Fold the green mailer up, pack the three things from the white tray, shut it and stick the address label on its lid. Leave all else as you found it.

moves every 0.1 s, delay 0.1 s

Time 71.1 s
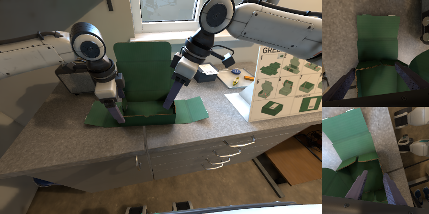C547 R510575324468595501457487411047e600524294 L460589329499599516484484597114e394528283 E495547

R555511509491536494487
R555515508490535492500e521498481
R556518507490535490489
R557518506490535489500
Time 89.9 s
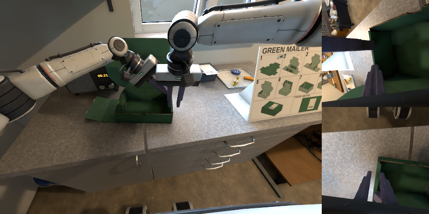C547 R514585330502599514400501505024e584510298 L512584347570571496429571503000e414542294 E495547

hold
hold
hold
hold
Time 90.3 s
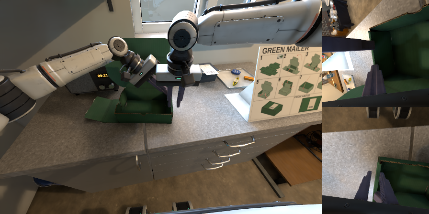C547 R514585330502599514400501505024e584510298 L512584347570571496429571503000e414542294 E495547

hold
hold
hold
hold
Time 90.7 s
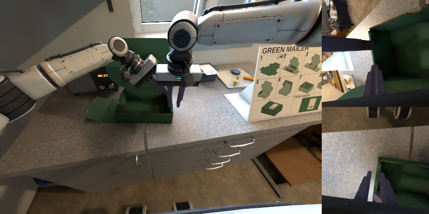C547 R514585330502599514400501505024e584510298 L512584347570571496429571503000e414542294 E495547

hold
hold
L498503499499500502500
L485489497499500505500e491483497
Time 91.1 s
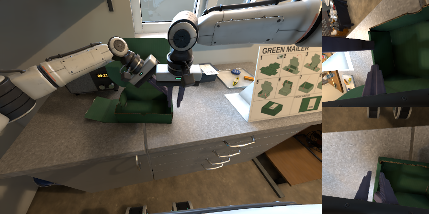C547 R514585330502599514400501505023e584510298 L512584347570571496429570503000e414542294 E495547

L469473495499499508500
L451474494500499511500
L440488492500500512500
L436498492500501511500e470487483
